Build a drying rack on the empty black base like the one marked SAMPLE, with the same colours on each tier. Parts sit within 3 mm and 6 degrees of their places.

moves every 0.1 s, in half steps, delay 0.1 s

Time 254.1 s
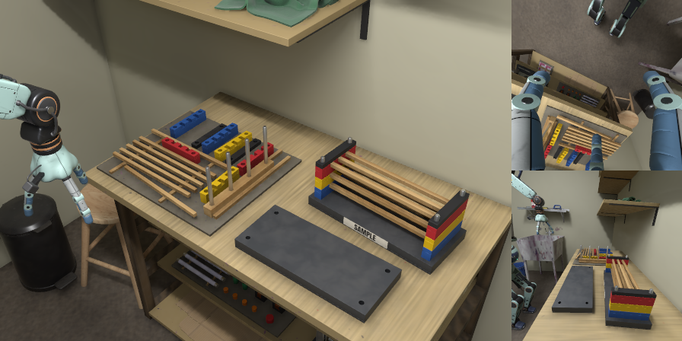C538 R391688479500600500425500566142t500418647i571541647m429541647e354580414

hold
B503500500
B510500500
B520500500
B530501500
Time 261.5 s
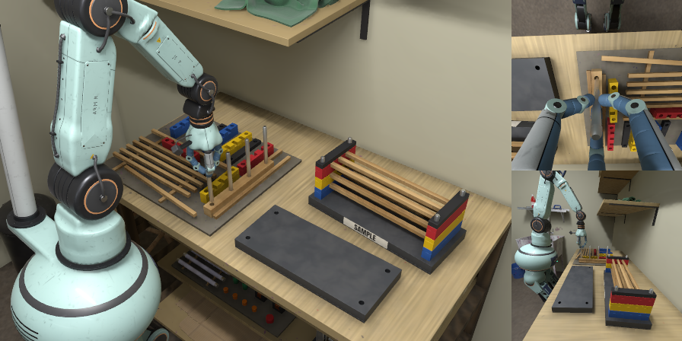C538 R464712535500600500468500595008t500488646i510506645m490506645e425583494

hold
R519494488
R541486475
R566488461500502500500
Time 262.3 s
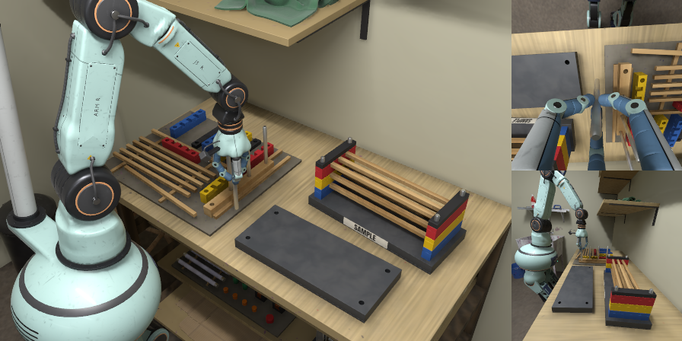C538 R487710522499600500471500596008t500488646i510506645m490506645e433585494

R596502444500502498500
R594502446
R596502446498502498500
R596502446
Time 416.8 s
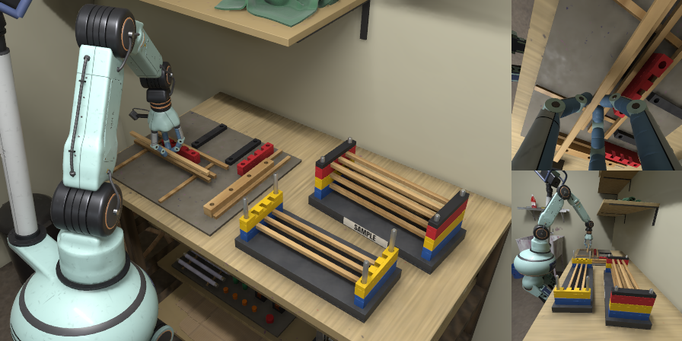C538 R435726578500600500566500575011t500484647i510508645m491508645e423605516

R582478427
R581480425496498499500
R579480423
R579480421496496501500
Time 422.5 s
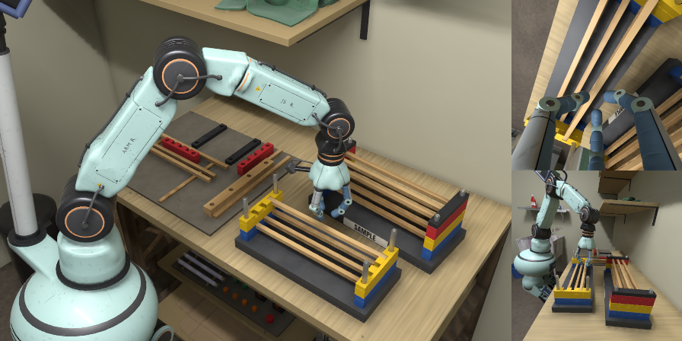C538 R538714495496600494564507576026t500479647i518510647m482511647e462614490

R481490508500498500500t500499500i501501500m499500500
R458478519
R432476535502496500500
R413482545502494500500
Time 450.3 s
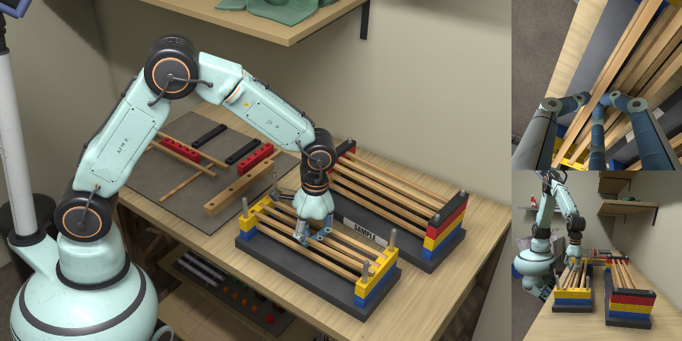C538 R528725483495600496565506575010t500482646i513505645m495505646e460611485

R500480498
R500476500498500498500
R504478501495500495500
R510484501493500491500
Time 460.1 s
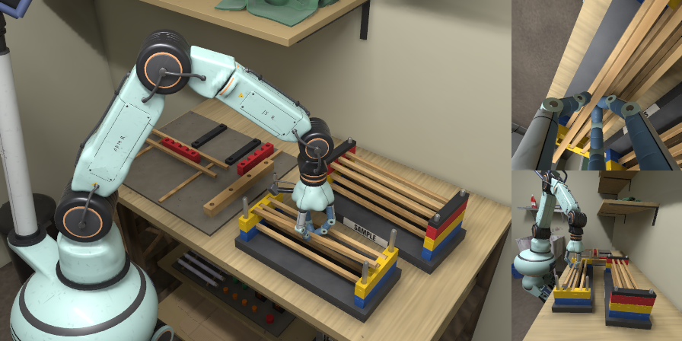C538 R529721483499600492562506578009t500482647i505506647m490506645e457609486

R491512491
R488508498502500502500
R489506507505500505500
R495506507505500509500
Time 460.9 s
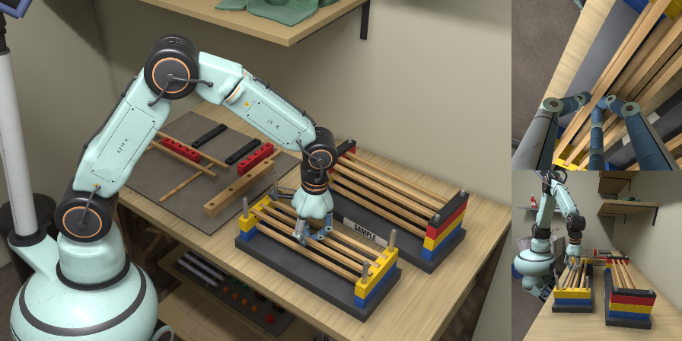C538 R527724483492600498561507579009t500482647i505506647m490506645e460611485

R500512498498500496500
R498512496498500496500
hold
Rm499497499
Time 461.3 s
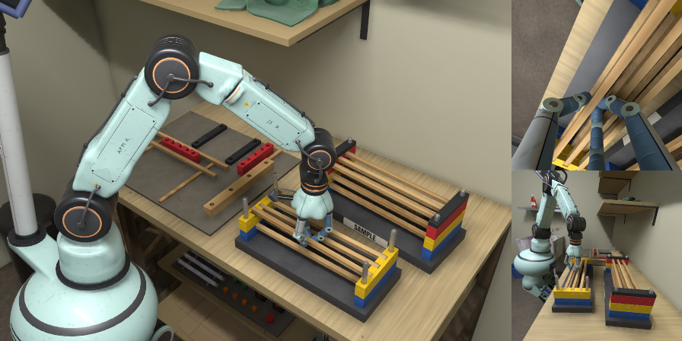C538 R527725483494600496562506578008t500483647i504506646m490506645e460611486

hold
R500504498
R500498498
R500488498
R500480498
R500476500498500498500
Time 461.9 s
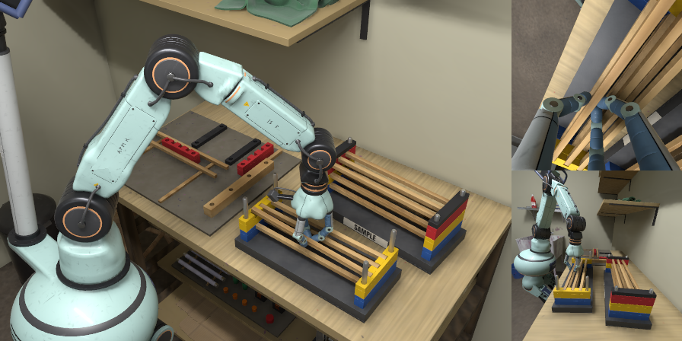C538 R527723483494600496562506578009t500482647i504506646m489506645e459610485

R506480499495500495500
R510484501493500491500
R508490501
hold
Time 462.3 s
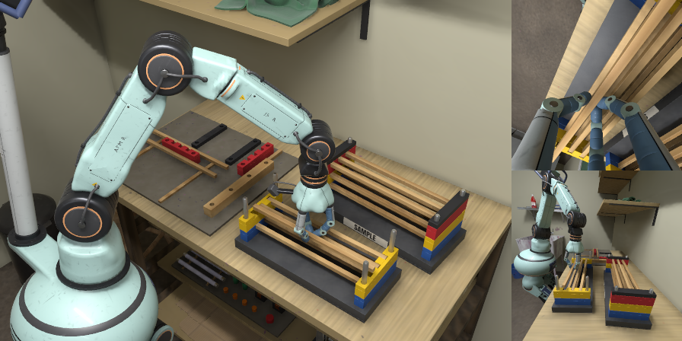C538 R528719483499600493562507578009t500482647i504506646m489506645e456609486

hold
hold
R502510500498498500500
R504518499498496500500
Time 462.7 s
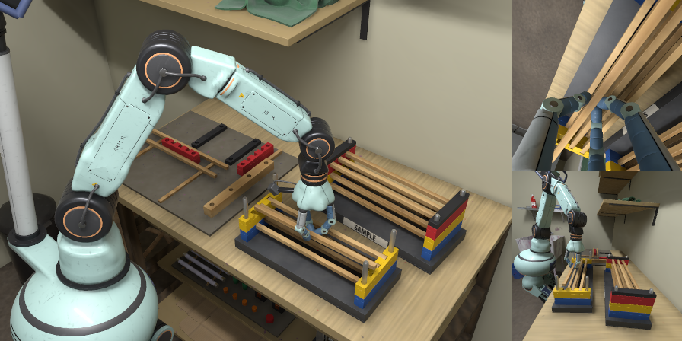C538 R529720483499600492562507578009t500482647i504506646m489506645e457609486

R499518494
R491512489
R482508498502500502500
R481506510504500503500
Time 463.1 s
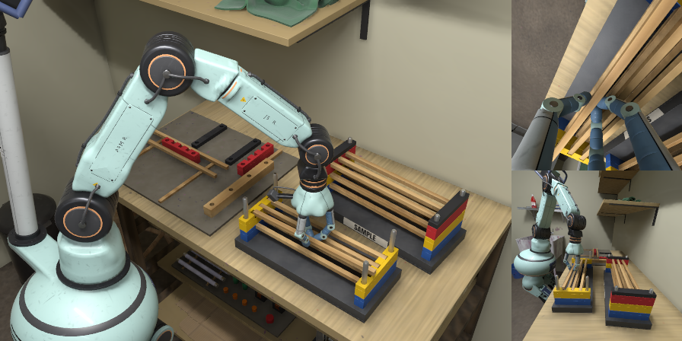C538 R526723482498600493561507579009t500482647i504506646m489506645e457609486

R491506511507500507500i500493498
R501504504507500509500
R506504503505500507500
R509506505502500504500
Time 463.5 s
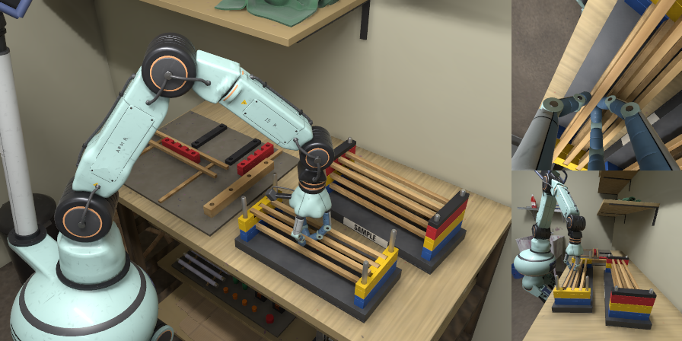C538 R526724483493600497560507579009t500482647i504506646m489506645e460611486

R506508501500500500500
R503512494498500496500
R499510494
hold
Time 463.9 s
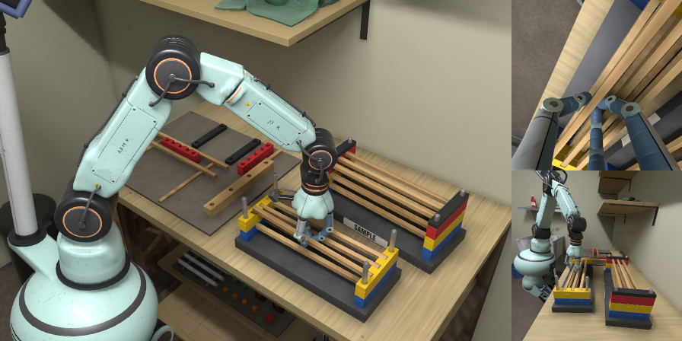C538 R527725483494600496560507579009t500483647i504506646m489506645e460611486

hold
Rt500506497i499496499m500498500
Rt500502499i500498500m500499500
Rt500499500i501500500m499500500
Rt500496500i503501500m497501500
R500504498t500495500i505502500m495502500
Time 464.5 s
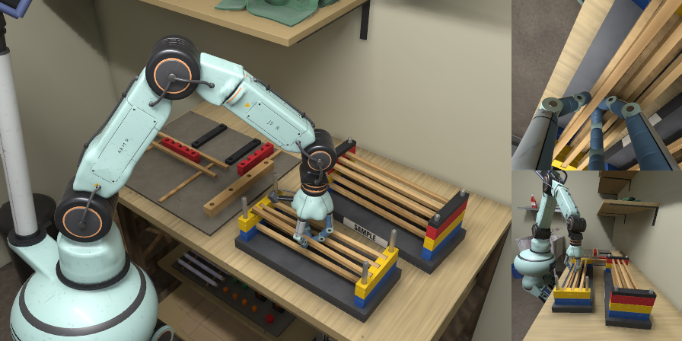C538 R527726483494600496560507579011t500481647i504507646m489506645e461612486

Rt500495499i514505500m492504501
Rt500498500i512504501m491506502
Rt500502500i509502501m491507503
R502498500m492507503
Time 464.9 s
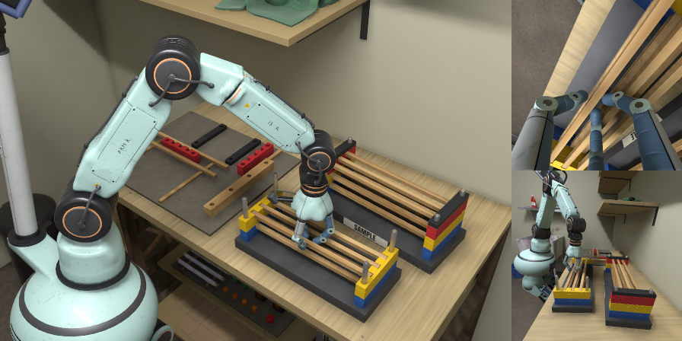C538 R527726483494600496560507579025t500478647i517511646m482509645e460611486

R502478500m492506503
R502456500m494506502
R500448500m501500500
R500454500m505497499
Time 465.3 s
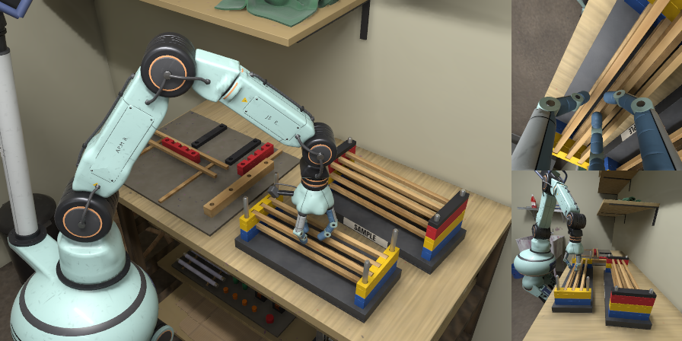C538 R527718483494600496560507579030t500479647i517510646m476514647e457609485

R500474500m506496499
R500492500
hold
hold
R490484513500492500500t500490500i510505500m491505500
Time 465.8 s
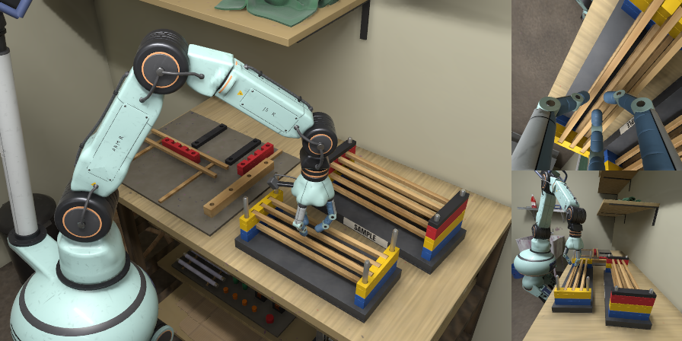C538 R527715483494600496560507579025t500479647i517510646m482511646e456608485

R480466531500482500500
R465456555502470500500i508504500
R453456573504460501500
R446460583504454501500
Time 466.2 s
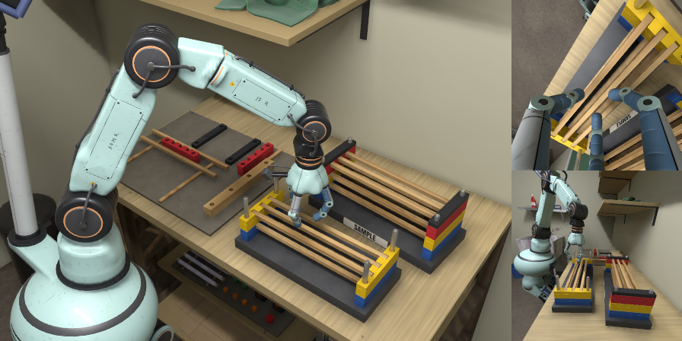C538 R520706494495600496542506590045t500470647i526515647m474515647e446603488

R444466586504454501500
R443472590504452501500
R445478590504454501500
R447490589504458501500
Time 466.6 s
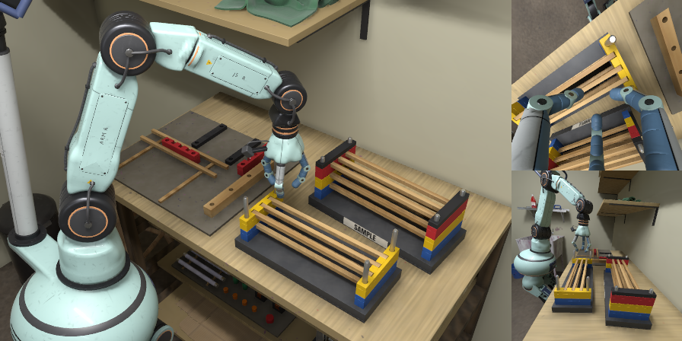C538 R510701510496600496513504599045t500469647i527515647m473516647e436599491

R449502593504460501500
R454520595504466499500
R461536592504472499500
R471550588504476499500
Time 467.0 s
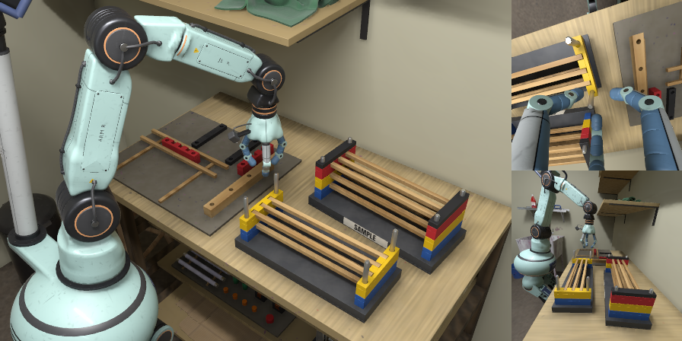C538 R498704533497600498483502598046t500469647i527515647m473516647e434600495

R479558587502478500500
R485558591502476500500
R489554592504474498500
R492548596504472498500
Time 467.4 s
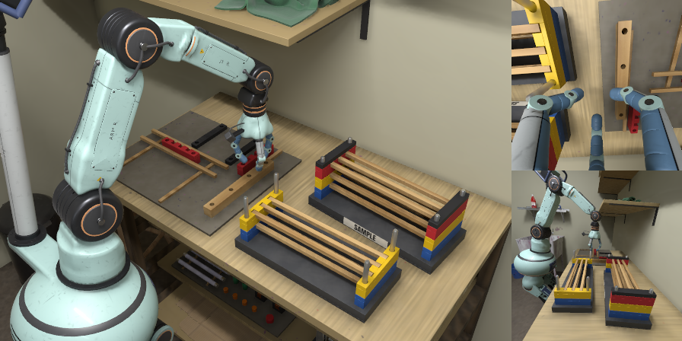C538 R495715550498600498467502594046t500469647i527515647m473516647e440606506

R492540598504468499500
R494534599504462499500
R495530603504460499500
R495528601502460498500
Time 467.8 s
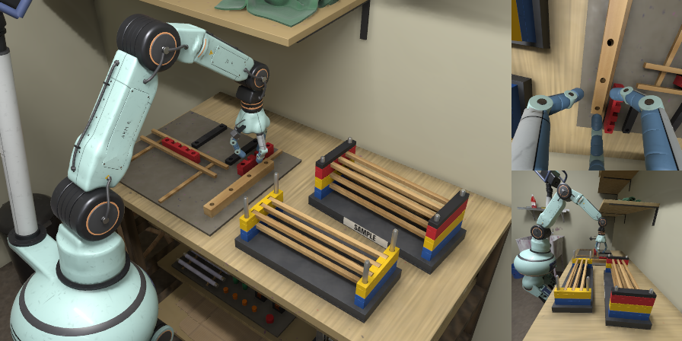C538 R493723572499600499444500583046t500469647i527515647m473516647e445615519

R496526595502460498500
R497520573504470499500
R498516549504480499500
R499508524502490500500
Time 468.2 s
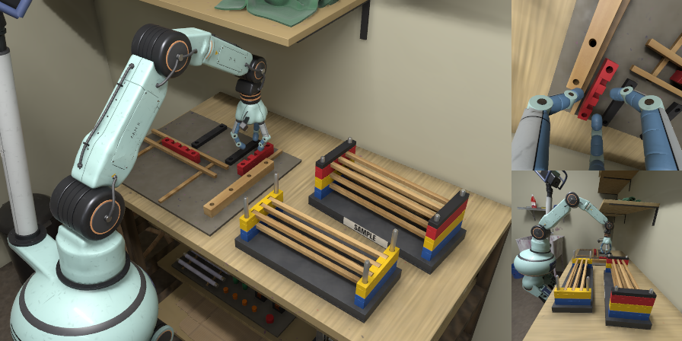C538 R492728590500600500425500566046t500469647i527515647m473516647e448624529

hold
hold
hold
hold
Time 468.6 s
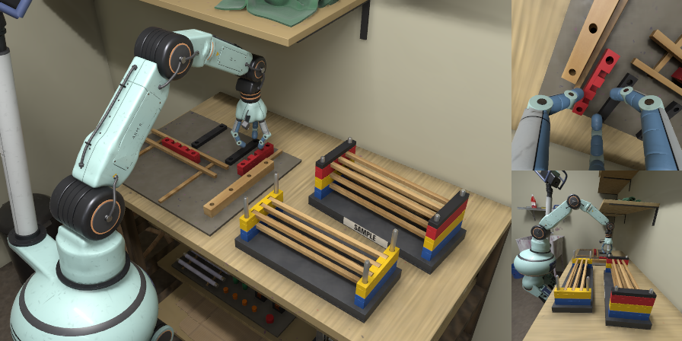C538 R492729592500600500423500564046t500469647i527515647m473516647e448625529

R500516498
R500532498
R500542500
R500540500
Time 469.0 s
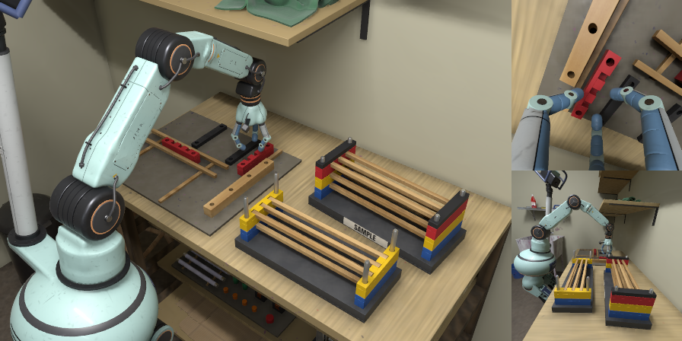C538 R492733592500600500423500564046t500469647i527515647m473516647e449627530

R500536500
R500528500
R500516500
hold
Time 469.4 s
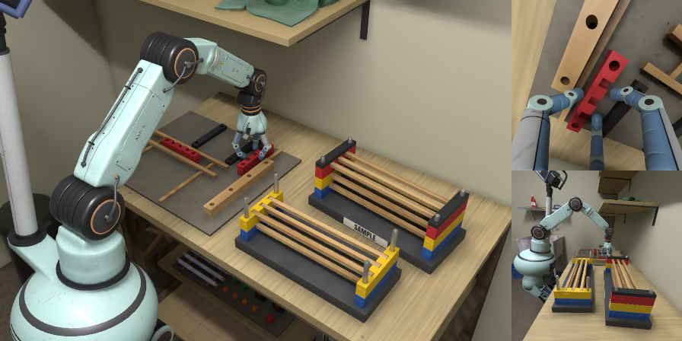C538 R492740592500600500423500564046t500469647i527515647m473516647e450630532

hold
Rt500505500i496498500m504497500
hold
R500500500500498500500t500505500i496498500
Rt500505500i496497500m504498500
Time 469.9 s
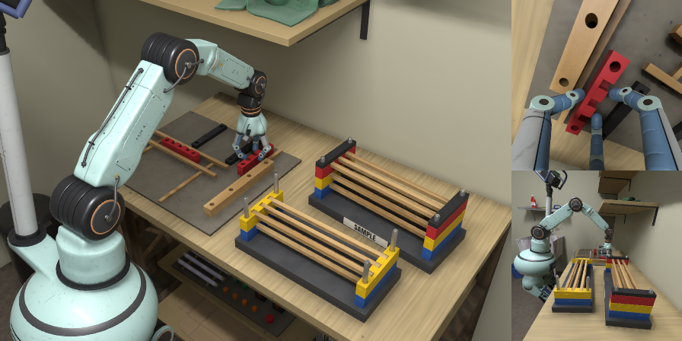C538 R492740592500600500423500564037t500474647i523513647m476513647e450630532

Rt500505500i496497500m504498500
Rt500500499i496497500m504498500
Rt500502499i498499499m501499499
Rt500506498i495497498m505496498
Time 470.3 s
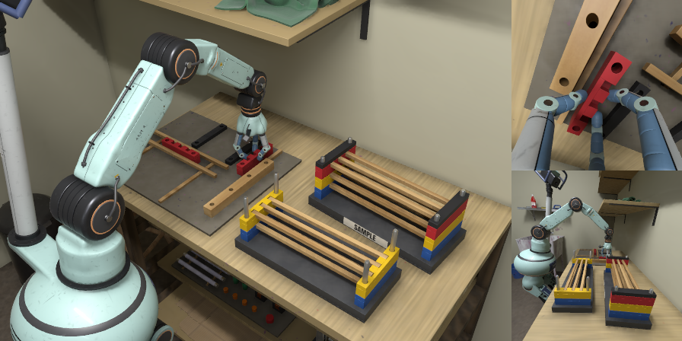C538 R492740592500600500423500563033t500475647i521512647m479513647e450630532

Rt500511497i492495496m508494496
Rt500511496i491493495m510493495
R500492500m508493496
R500478500t500511496i494492497
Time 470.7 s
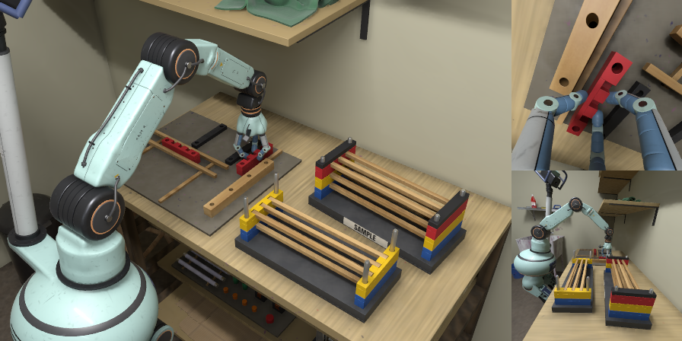C538 R492740592500600500423500563027t500476647i516512645m484512645e450629532

R500466500i496492498m503493498
R500458500
R500458500
R500464500i497492497m503492498
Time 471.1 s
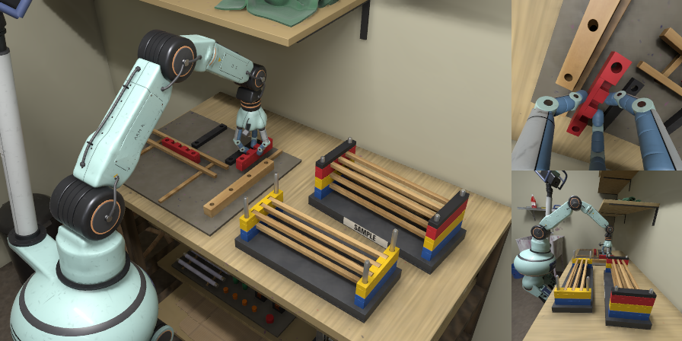C538 R492733592500600501423500563026t500476647i516511645m484512645e448626530

R500478502
R500490502t500511496i493494496m506494497
hold
hold
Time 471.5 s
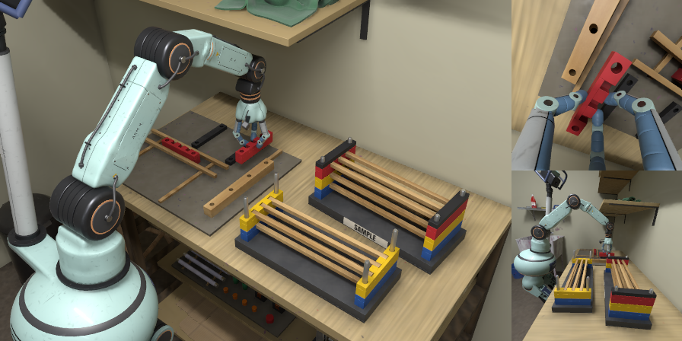C538 R492729592500600501423500563025t500476647i514512645m484512645e448625529

hold
R499494478
R500486452500498498500
R501478425500494498500
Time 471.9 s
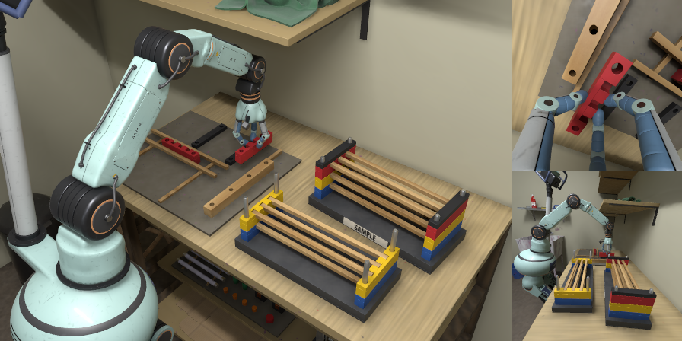C538 R492727587501600501422500563024t500476647i514512644m485512645e447621526

R501476409500494498500i496493498
R504472401498494498500
R504468401498494500500
R504462403498494500500
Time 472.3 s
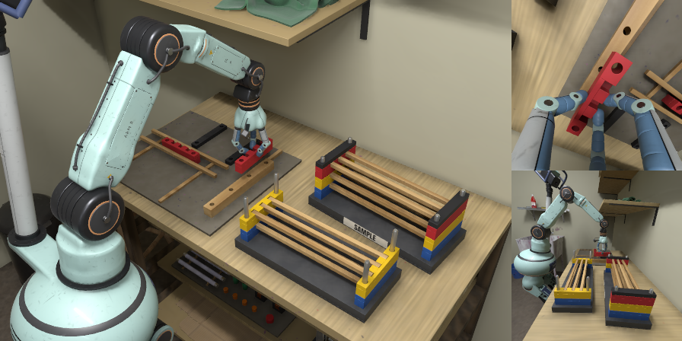C538 R492722569502600500420501559024t500476647i514512645m485512645e442610513

R506456404498496498500
R511446410498496498500
R514440416
R518436419496498501500
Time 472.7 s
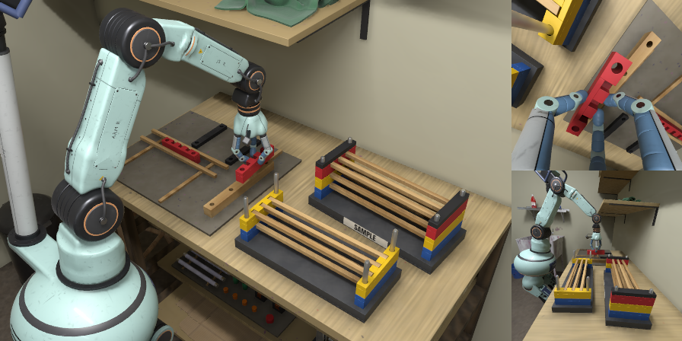C538 R495710547503600500418502557024t500476647i514512645m485512645e435602500

R522434423
R531436424498500498500
R536438421498502498500i497492497m504493497
R543450422498504498500
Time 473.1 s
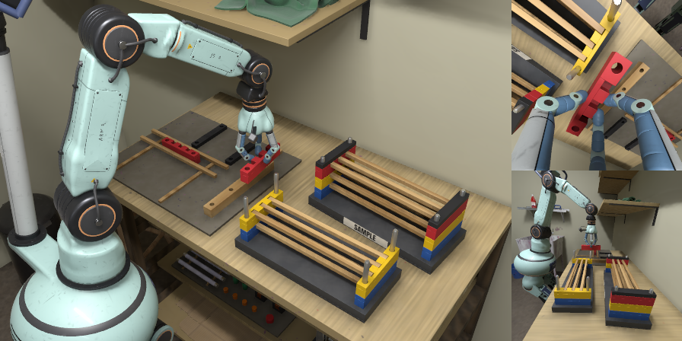C538 R500698532503600499418503556024t500476647i514512645m485512645e429597492

R550458419
R556468416498504498500i496494497m505494497
R560478414
R562488418498504500500
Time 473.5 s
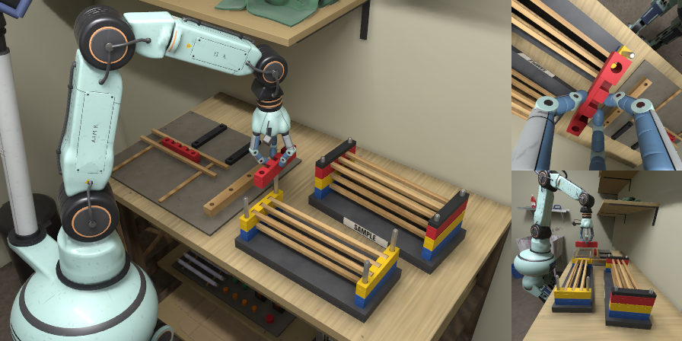C538 R510690513504600499419504559024t500476647i514511645m485511645e431597489

R562494420498506498500
R566500417
R568504417498504498500
R571506421
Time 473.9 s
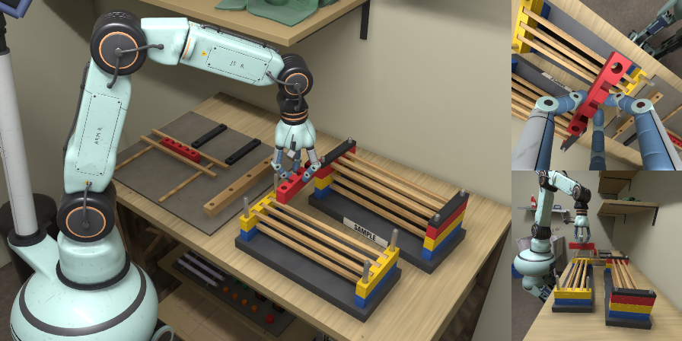C538 R526689493504600498421505561024t500476647i514512645m486512645e441600487

R571508422500504498500
R570510429
R568510435498502498500
R554508451
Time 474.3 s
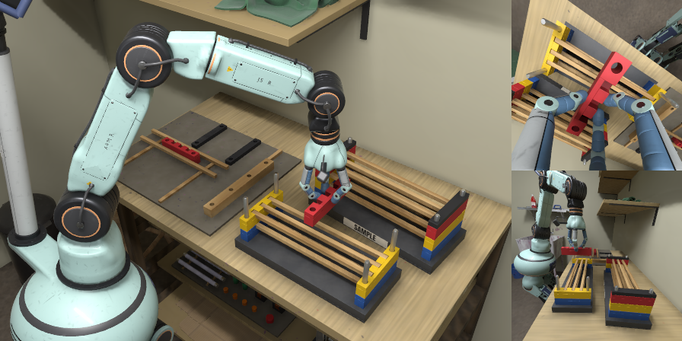C538 R539691479504600498422505563024t500476647i514512645m486512644e454607482

R536506467
R518502484
R505500495
R500500500500500498500
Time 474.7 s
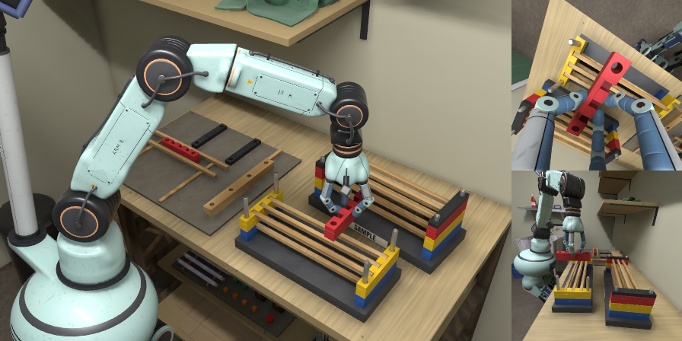C538 R546692473505600497423505563024t500476647i514512645m486512644e459609480

hold
hold
R521506487
R543512474
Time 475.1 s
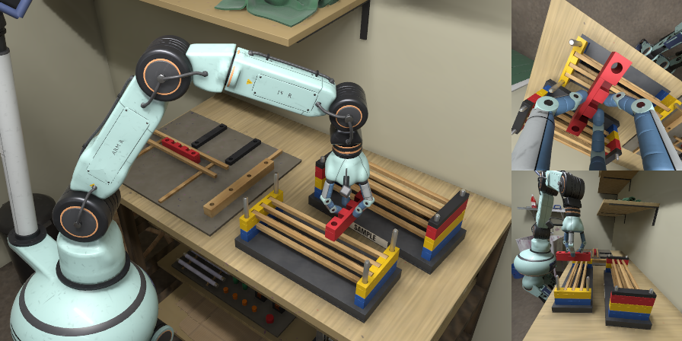C538 R546692472505600497423506563024t500476647i514512645m486512644e460610480

R561518460498502500500
R571520453
R560520462498502498500
R541520473
